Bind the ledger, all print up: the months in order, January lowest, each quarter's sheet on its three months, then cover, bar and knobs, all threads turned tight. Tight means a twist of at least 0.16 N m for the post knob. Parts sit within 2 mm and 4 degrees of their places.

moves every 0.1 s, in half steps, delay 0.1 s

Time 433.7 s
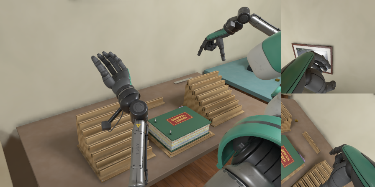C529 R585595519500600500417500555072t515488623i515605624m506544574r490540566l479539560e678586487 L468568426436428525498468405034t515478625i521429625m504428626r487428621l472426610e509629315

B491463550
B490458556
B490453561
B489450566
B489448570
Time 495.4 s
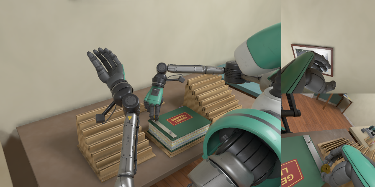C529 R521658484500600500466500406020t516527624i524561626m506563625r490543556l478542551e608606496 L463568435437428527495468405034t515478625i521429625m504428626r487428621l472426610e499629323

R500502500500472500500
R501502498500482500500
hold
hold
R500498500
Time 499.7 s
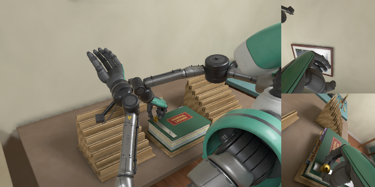C529 R521659484500600500587500549020t516527624i524561625m507562625r490543556l478542551e580595478 L463568435437428527495468405034t515478625i521429625m504428626r487428621l472426610e499629323

R496500500500496500500t500500499i500501500m500501500e500490496
R496500500499484502500t500499500e498480499
R497500501499470502500t500498500i499502500m500501500
R499500502500440500500t500497501i499501500m500501500
R499500502500406500500t500496500i500503499m500503499e541458537
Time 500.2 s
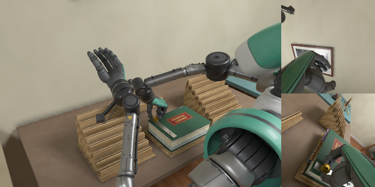C529 R521659484500600500584500555023t515526624i524564626m507565626r490543556l478542551e581592478 L463568435437428527495468405034t515478625i521429625m504428626r487428621l472426610e500629323

R500500500500386500500t500495500i500508499m500508499r500498504l500499504
R503498499500380500500t500498500i500507500r500499503l500499503
R503498499499380502500m500504500r500498507l501498506
R503498499497380501500r500499504l500499503
R502500501498380499500l500500503
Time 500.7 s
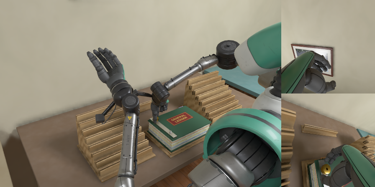C529 R521660485500600500510500599036t515521624i524571625m507572625r490541559l478541554e595583489 L463568435437428527495468405034t515478625i521429625m504428626r487428621l472426610e499629323

R500500500499380502500r500500502l500500502e596490541
R502500501499382502500r500500502
R502498501497386501500r500500502e581492523
R502498501497400501500r500500502l501500501
R501498503496418502500r500500502
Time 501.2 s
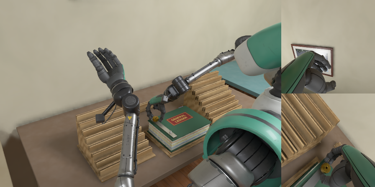C529 R521660484501600501413501549036t515522624i524572626m507572625r490540564l478540558e617581499 L463568435437428527495468405034t515478625i521429625m504428626r487428621l472426610e499629323

R501500503497430501500
R498498503499434502500
R496498502498434503500e508536507
R499498502497432501500
R502500501497432501500
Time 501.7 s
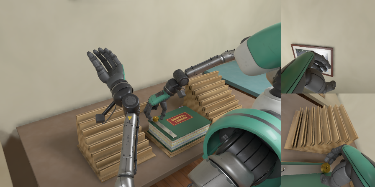C529 R521659484500600501400500490036t515522624i524572626m507572625r490540566l479540559e623583500 L463568435437428527495468405034t515478625i521429625m504428626r487428621l472426610e499629323

R500500500497426501500
R500500500500414500500
R500498500500400500500
R500500500499388502500e410532472
R500500500497382501500
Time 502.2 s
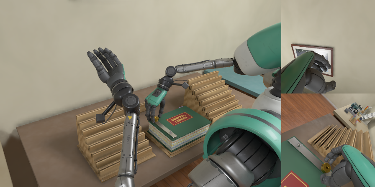C529 R522659485500600501429501430035t515522624i524572626m507572625r490540566l479540559e616596499 L463568435437428527495468405034t515478625i521429625m504428626r487428621l472426610e499629323

R498498499500380500500
R499500497501378498500e375504425
R501500498503378499500
R500496500503386499500
R500496500501426498500
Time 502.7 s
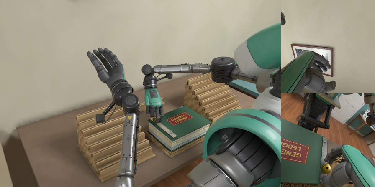C529 R521660484499600499535500406035t515522624i524572626m507572625r490540566l479540559e587600484 L463568435437428527495468405034t515478625i521429625m504428626r487428621l472426610e499629324

R500498500504470498500
R502500504
hold
hold
R499498502t500503500i500497500m500498501
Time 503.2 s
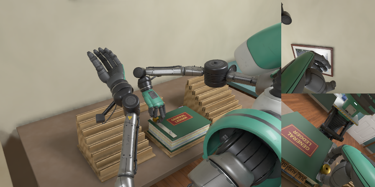C529 R522659484500600500563500423035t515522624i524572626m507572625r490540566l479540559e580600477 L463568435437428527495468405034t515478625i521429625m504428626r487428621l472426610e499629323

R500498504t500505500i500494500m500496501
R500498504500502500500t500505500m500495500
R501500503500504500500t500505500i500494500m500494500
R500500500500512500500t499504500i500494500m500494500
R501500498500526500500t499504500i500494500m500499500
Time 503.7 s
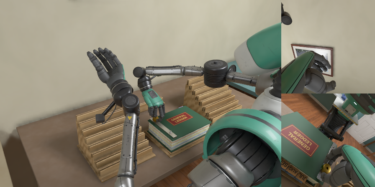C529 R521659485500600500562500422025t516527624i524566626m507568626r490540566l479540559e579600477 L463568435437428527495468405034t515478625i521429625m504428626r487428621l472426610e499629323

R500502500500562500500t500501500i500498500m500498499e549494548
R500502500500598500500t501510497i499495498m499494497r500500499
R500502500500618500500t503519494i498491496m499490496r500500497l500500497
R501500498500624500500t503525491i497487495m499486495e624494577
R498498499501624503500r500500497
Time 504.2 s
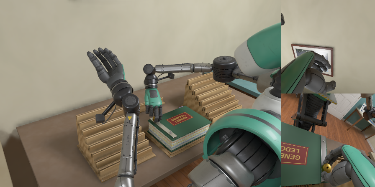C529 R522659485501600501516501401020t515530624i524563626m506566625r490540566l479540559e595600490 L463568435437428527495468405034t515478625i521429625m504428626r487428621l472426610e499629323

R497498501501622503500r500500497l501501498
R497498501501612503500l501501498e595470531
R498500503499602502500r500500497l501501498e568450518
R498500503501592503500l500500498
R498498503501580503500i498487496r500501497l500500498e525438500
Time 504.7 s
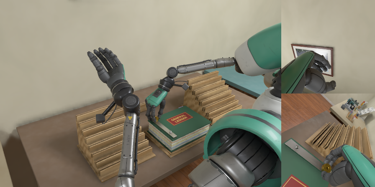C529 R522660484501600500418501443019t516530624i523563625m506565625r490540560l479541554e620593501 L463568435437427527495468405034t515478625i521429625m504428626r487428621l472426610e499629323

R499498506502570501500
R499500506502564501500t501523491m500488495r500501498l500501498e488434489
R499500506503564499500
R499500506501566498500
R499500506501570498500t500523491r500501499
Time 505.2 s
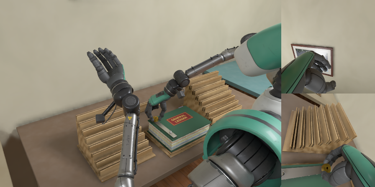C529 R521659484500600500400500502019t517530624i524563626m506565625r490541557l478541551e621578499 L463568435437428527495468405034t515478625i521429625m504428626r487428621l472426610e499629323

R501500507503574499500e471494495
R501500507503590499500
R499500506503610499500r499501499e429500478
R499500506503622499500
R500498504504624498500e404508459
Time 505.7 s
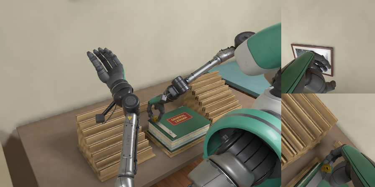C529 R521660484500600499428501570019t516530624i524562625m507564625r490542556l478542551e612577496 L463568435437428527496468405034t515478625i521429625m504428626r487428621l472426610e499629323

R500498504504622498500t500525491m499490496
R501498503501622498500e411526450
R503498502501624498500
R503498502501624498500
R503498499501622498500e438548451
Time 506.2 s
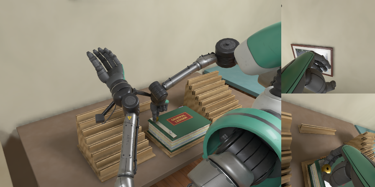C529 R520660485499600500529500596019t515529624i523561625m506564625r490543556l478542551e589582485 L463568435437428527495468405034t515478625i521429625m504428626r487428621l472426610e500628323

R501498498501614498500
R502498497500574500500
hold
hold
R502498497498498499500
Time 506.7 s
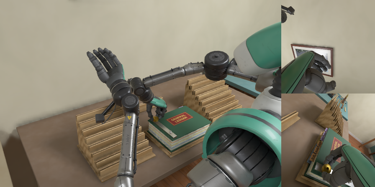C529 R521660485500600501587500549019t514530624i523561625m506565625r490543556l478542551e579591477 L463568436437428527495468405034t515478625i521429625m504428626r487428621l472426610e499629324

hold
hold
Rt502519494i499492497m500491497
R502498497499492502500t501506498i500497499m500497499
R501498498499480502500t500499500i500501500m500501500
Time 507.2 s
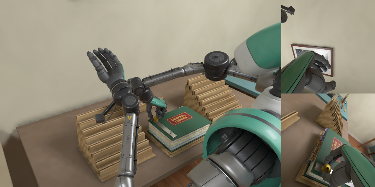C529 R521660485500600500587500549019t514529624i523561625m506565625r490543556l478542551e579592476 L463568435437428527495468405034t515478625i521429625m504428626r487428621l472426610e499629323

R501498498500462500500t499499500i499501500m500501500
R501498498500428500500t499499500i499502500m500502500e526468526
R500498500499398502500t499498500i500502500m500502500
R502500501497382501500t500495500i500506500m500505500r500499501l500499501e558452547
R502500501500380500500t500493500i500507500m500505500r501497503l500500503
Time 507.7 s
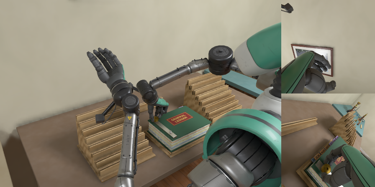C529 R521660485500600500555500584025t514526624i523565626m506567626r490543556l478542551e585586482 L463568435437428527495468405034t515478625i521429625m504428626r487428621l472426610e499629323

R503500499500380500500t501496500r500498506l500499503e576458545
R501498498500380500500r500499504l501498506
R501498498497380501500r500500503
R503500499497380501500t500501500r500500502l500500503e596490541
R502500501497382501500r500500502l500500502
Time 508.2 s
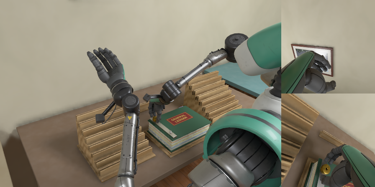C529 R521660484501600500453500588036t515521624i523571626m506572626r490540562l479539557e604578494 L463568435437428527495468405034t515478625i521429625m504428626r487428621l472426610e499629323

R502500501499388502500r500500502e571494522
R502498501499406502500r500500502e544484507
R501496503497424501500r500500502
R498498503497436501500r500500502
R496500502496440502500e516534512
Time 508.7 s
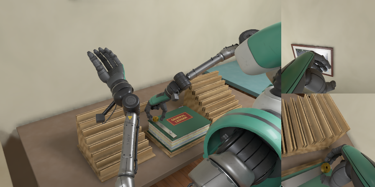C529 R522660484501600501403501523035t515522624i523572626m506572626r490540564l478539559e619574498 L463568435437428527495468405034t515478625i521429625m504428626r487428621l472426610e500628323

R497498501498438503500e524568518
R501500503499436502500e524592518
R501498503499434502500
R502502501498430499500
R500498500498414499500
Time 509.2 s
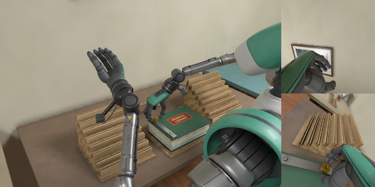C529 R521660485500600500407500463035t515522624i523572626m506572626r490540566l478539559e623589501 L463568435437428527495468405034t515478625i521429625m504428626r487428621l472426610e499629323

R501500498500400500500
R501500498499390502500e414532474
R500500500499384502500
R497498501498378499500
R500500500501378498500e372502425
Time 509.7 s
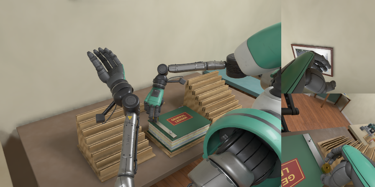C529 R522659485499600500469500405035t515522624i523572626m506572626r490540566l478539559e606599496 L463568435437428527495468405034t515478625i521429625m504428626r487428621l472426610e499628323

R500498500501378498500
R501496503503384499500
R500496500503422499500
R499496502504466498500
hold
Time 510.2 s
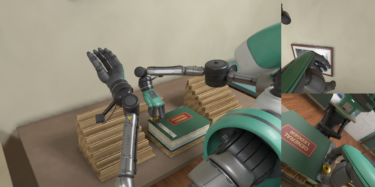C529 R521659484499600498561499421035t515522624i523572626m506572626r490540566l478539559e580600477 L463568435437428527495468405034t515478625i521429625m504428626r487428621l472426610e500629323

hold
Rt500502501i501497500m500497500
Rt500504501i501494500m500494500
R500500500502502501500t500505500i500494500
R500500500500506500500t500506500i500494500m500494500
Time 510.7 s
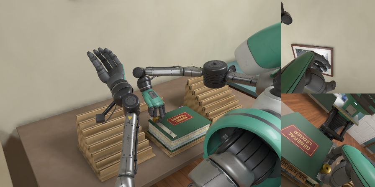C529 R521659485500600500564500423031t515523625i524569626m506569626r490540566l478539559e579600475 L463568435437428527495468405034t515478625i521429625m504428626r487428621l472426610e500628323

R502500501500512500500t500506500i500494500m500494500
R502500501500526500500t500505500i500494500m500499500
R500500500502562501500t500506498i499497499m500497498e552496555
R500502500502598501500t502516495i498493497m500492496r500501498l501500498
R501502498500618500500t504524491i498489495m500487494r500500497e614496587
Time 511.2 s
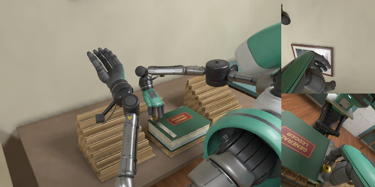C529 R521659485500600501545501411021t514528625i524563626m506566626r490540566l478539559e584600481 L463568435437428527495468405034t515478625i521429625m504428626r487428621l472426610e500628323

R501500498499624502500t504525490i498487495m499486494r500500497l501500497
R501500498499624502500t503524491m499487495r500500497e625488564
R500498500499622502500r500500497l500500498
R500498500499612502500r500500497l500500498
R499498502501602503500t503524491r500500497l500501498e568454518
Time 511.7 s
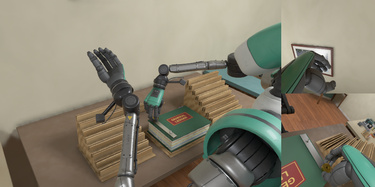C529 R522660485501600501453501412019t515530624i525563625m506565625r490540562l479539556e613597499 L463568435437428527495468405034t515478625i521429625m504428626r487428621l472426610e499629323

R499498502501592503500e542434508
R499498502501578503500r500501497l500501498
R499498502499568502500
R499500502500566500500e492440491
R499500502501566498500r500501499l500501499
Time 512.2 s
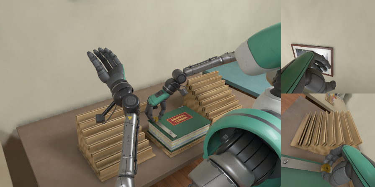C529 R521660484500600500402500480019t515530624i525563625m506564625r490541558l479541552e623584500 L463568435437427527495468405034t515478625i521429625m504428626r487428621l472426610e499628323

R501500503501568498500
R500500504500570500500
R498500503502576501500r499501499e470498492
R498500503503594499500
R498498503501612498500e423502477
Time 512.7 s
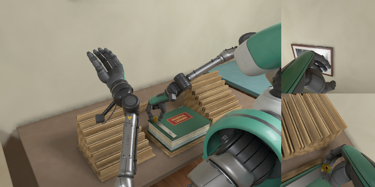C529 R521660484500600499405500533019t516530624i525563625m506564625r490542557l478542552e618578498 L463568435437428527496468405034t515478625i521429625m504428626r487428621l472426610e499629323

R498498503500622500500
R498498503502624501500e404510459
R498498503503624499500
R499498502501624498500m500491496r500501499l500500499e409528449
R499498502501624498500
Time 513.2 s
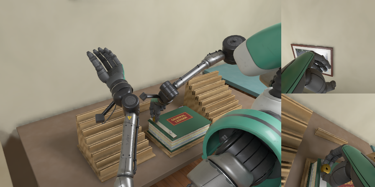C529 R521660484499600500487500599019t515528624i524561625m506563625r490542556l478542551e597580490 L463568435437427527496468405034t515478625i521429625m504428626r487428621l472426610e499628323

R499498502501622498500e428540448
R499498502501622498500
R500496500498612499500
R501496498498570499500t506526491i498490497m500488495
hold
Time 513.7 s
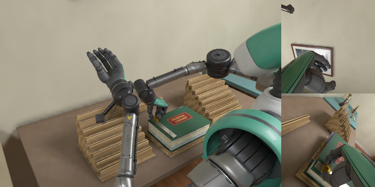C529 R521660485500600501581500559019t513529624i524561625m506565625r490543555l478542551e581591478 L463568435437428527495468405034t515478625i521429625m504428626r487428621l472426610e499629323

R501498498499504502500
Rt505517495i498493498m499491497
hold
Rt503513497i498494498m500493498
R500498500500498500500t500504499i500498499m501498499
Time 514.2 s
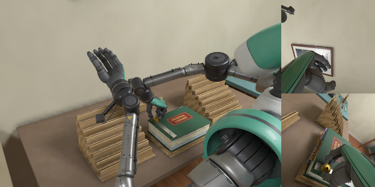C529 R521660485500600500587500549019t515529624i524562625m506565626r490543555l478542551e579593477 L463568435437428527495468405034t515478625i521429625m504428626r487428621l472426610e499629323

R500498500500494500500t499500500i501500500m501501500
R498500499500480500500t499499500i501501500m500501500
R500500500500460500500t500499500i500501500m500502500e514476512
R500500500500426500500t500498500i500502500m500502500
R502498501500398500500t500494500i499507500m500506500r500499502l500499501
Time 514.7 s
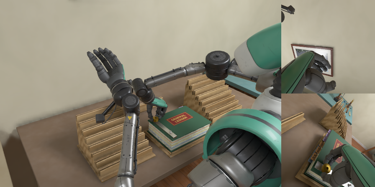C529 R521660485500600500582500558023t514527624i525564626m507567626r490543555l478542551e581591478 L463568435437428527495468405034t515478625i521429625m504428626r487428621l472426610e499629323

R503500499498384499500i499507500r500498504l501499504e560458548
R503498499498380499500t501496500m500503499r500498507l501498506
R503498499500380500500t501499500l500500504e579460547
R503500499499380502500i500501500l500500502
R503500499497380501500r500500502l500500502e596480545
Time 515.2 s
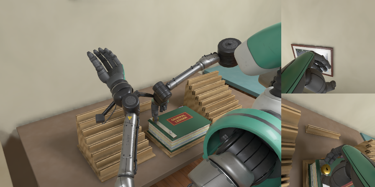C529 R521660485500600500491500600035t515522624i524571625m507572625r490541562l478540556e596580490 L463568435437428527495468405034t515478625i521429625m504428626r487428621l472426610e500628323

R503502499497382501500r500500502
R502500501497384501500r500500502e583494528
R501498503499390502500r500500502l501500501
R501498503499408502500l501500501e543486509
R499498502497426501500
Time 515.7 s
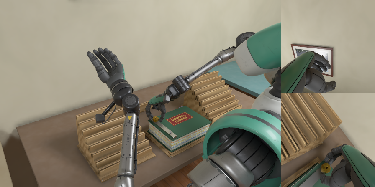C529 R521660484501600500409501542035t515522624i524572626m507572625r490541565l478540558e617577498 L463568435437428527495468405034t515478625i521429625m504428626r487428621l472426610e499629323

R499496502497434501500l500499501
R499500502497438501500e517528510
R496498502498438503500e521566516
R499502502497436501500e516592516
R501498503497434501500
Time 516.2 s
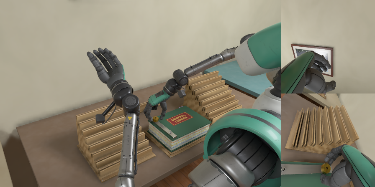C529 R521660484500600500402500483035t515522624i524572626m507572625r490541566l478539559e622582500 L463568435437428527495468405034t515478625i521429625m504428626r487428621l472426610e499629323

R502500501498426499500
R501500498500412500500
R501500498499398502500
R500500500499388502500
R500500500500382500500e388518455
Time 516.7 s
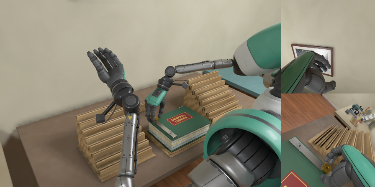C529 R522660484500600500437500422035t515522624i524572626m507572625r490541566l478539559e615598499 L463568435437428527495468405034t515478625i521429625m504428626r487428621l472426610e499628323

R500500500500378500500
R499498502500378500500
R499500502501378498500
R499498502503390499500
R500496500504430498500
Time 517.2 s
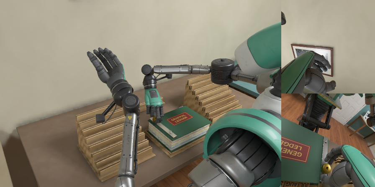C529 R521660485499600499537499407035t515522624i524572626m507572625r490541566l478539559e586601483 L463568435437428527495468405034t515478625i521429625m504428626r487428621l472426610e499629323

R501496503
hold
hold
hold
hold
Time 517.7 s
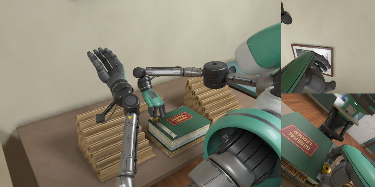C529 R522659485500600499564500423035t515522624i524572626m507572625r490541566l478539559e579601475 L463568435437428527495468405034t515478625i521429625m504428626r487428621l472426610e499628323

R500500500
hold
R500500500
hold
R500500500
R500500500t500501500i500499500
Rt500505500i500494500m500496500
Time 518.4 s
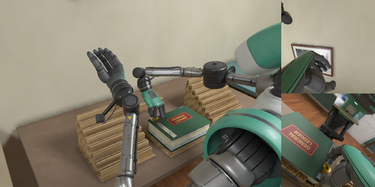C529 R521660485500600500563500423035t515522624i524572626m507572625r490541566l478539559e578601475 L463568435437428527495468405034t515478625i521429625m504428626r487428621l472426610e499628323

Rt500505500
R500500500500502500500t500505500i500494500m500496500
Rt500504500i500494500m500496500
R500500500500508500500t500504500i500494500m500496500e505492507
R500498500500518500500t500504500i500499500m499500500
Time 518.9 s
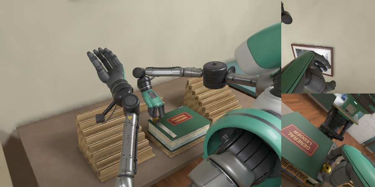C529 R521660485500600500562500422023t515528625i524564626m507567625r490541566l478539559e578601475 L463568435437428527495468405034t515478625i521429625m504428626r487428621l472426610e499628323

R500500500500548500500t500506498i499496498m500498499
R500502500502586501500t502515495i498491497m500493497r500500498l501501498
R503500499502612501500t503523492i498486496m500489496r500500497e610502590
R501498498499622502500t503524492i497485496m499488496l501501497
R501500498499624502500i497486495m499489496r500500497e626492569
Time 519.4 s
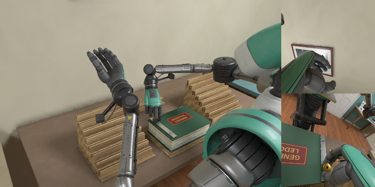C529 R521660485501600502514501401020t514530624i524564626m507566625r490541564l479540558e592600488 L463568435437428527495468405034t515478625i521429625m504428626r487428621l472426610e499628323

R498500499499624502500t504524491r500500497l500500498
R498500499501616503500l500500498e607472538
R497500501501604503500r500500497l500500498
R499500502501596503500e555444513
R499500502499584502500r500501497l500501498
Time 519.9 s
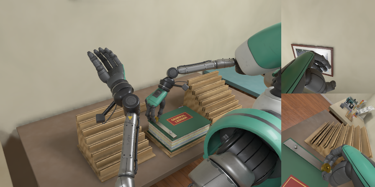C529 R521660484501600501417501444019t515530624i524563625m506564624r490540560l479540554e619595500 L463568435437427527495468405034t515478625i521429625m504428626r487428621l472426610e499628323

R498500503499574502500
R498500503500570500500
R499500502501570498500r500501498l500501498e499476497
R499500502501574498500
R498500503502578501500
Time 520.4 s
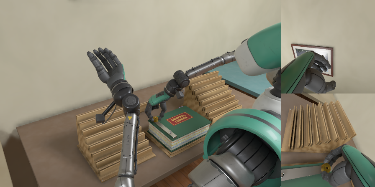C529 R521660484500600500400501506019t515530624i524563625m506564624r490542557l478542551e623583500 L463568435437428527496468405034t515478625i521429625m504428626r487428621l472426610e499628323

R498500503502582501500
R496500502502598501500e447502488
R495500504501614498500
R495498504503622499500e405506469
R497498505503624499500t501524491m500492497r499501500
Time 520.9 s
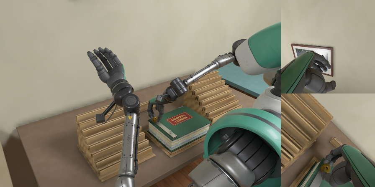C529 R521660484500600499431500572019t516529624i524563625m506564624r490542556l478542551e613585498 L463568435437427527496468405034t515478625i521429625m504428626r487428621l472426610e500628323

R498498503503624499500e402520454
R498498503501624498500
R499498502501624498500e416532446
R499498502501624498500t504526491i499489496
R499498502499624497500e432534441
